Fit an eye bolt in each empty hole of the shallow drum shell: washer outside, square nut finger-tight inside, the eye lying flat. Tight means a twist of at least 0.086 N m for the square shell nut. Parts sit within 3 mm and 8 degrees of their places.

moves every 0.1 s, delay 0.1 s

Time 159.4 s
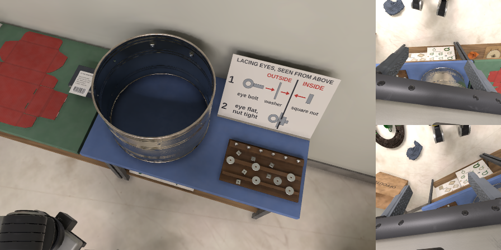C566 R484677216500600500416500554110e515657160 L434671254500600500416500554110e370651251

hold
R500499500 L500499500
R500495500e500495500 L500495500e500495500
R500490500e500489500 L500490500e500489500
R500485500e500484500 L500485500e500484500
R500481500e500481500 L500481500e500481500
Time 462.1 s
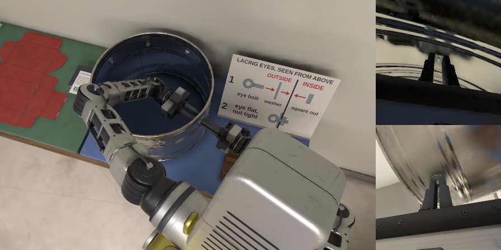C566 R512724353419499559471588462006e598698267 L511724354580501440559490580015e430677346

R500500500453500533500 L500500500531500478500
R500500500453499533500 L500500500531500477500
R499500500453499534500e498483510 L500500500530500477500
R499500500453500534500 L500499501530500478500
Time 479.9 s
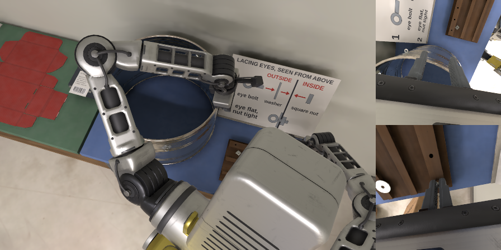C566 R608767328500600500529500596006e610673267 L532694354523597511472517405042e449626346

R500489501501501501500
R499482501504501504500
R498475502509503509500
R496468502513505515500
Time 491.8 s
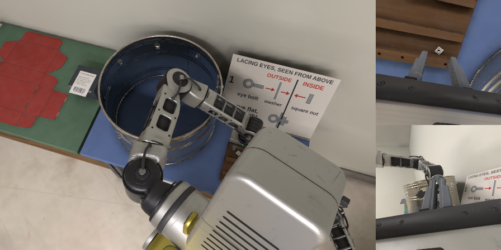C566 R588720308441450563573500568006e615711211 L551762338501600500406501534042e492671357

Le516475497
Re500500500 Le516476495
Le516476494
hold
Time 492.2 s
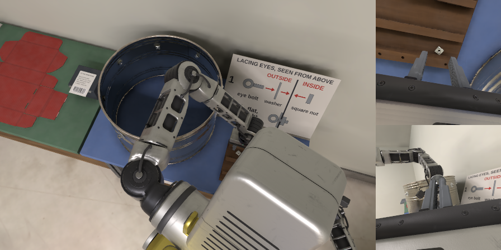C566 R588720308441450563573500568006e615711211 L551762338501600500406501533042e497663356

hold
hold
hold
hold
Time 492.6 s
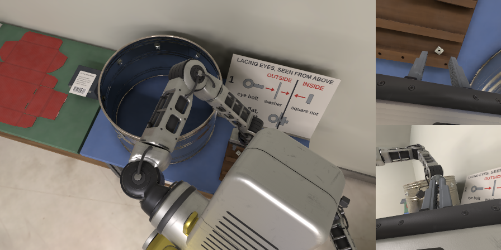C566 R588720308441450563573500568006e615712211 L551762338501600499406501533042e499660355

L500502500500504500479
L499506500500508500500
L499510499500511500500e497514502
L499512499500514500500e495520502
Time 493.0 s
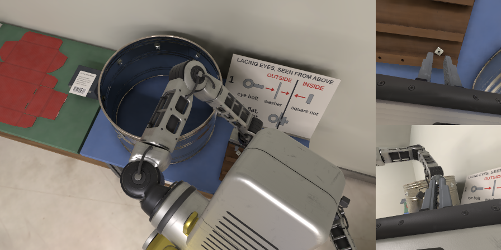C566 R588720308441450563573500568006e615712211 L551764338501600499409501541021e499660355

L498513499500516500500e493520502
L498513499500516500500e495518501
L499513499500512500500e496517500
L499513499500507500500e496514500
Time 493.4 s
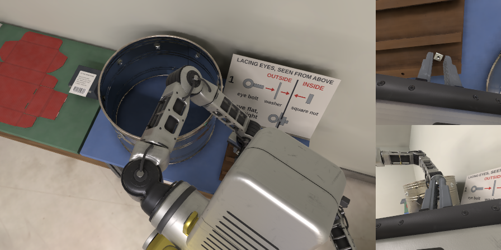C566 R588720308441450563573500568006e615711211 L550769337500600499421501561021e497669356

L499509499500503500500e500509499
L499506499
L500503500
hold
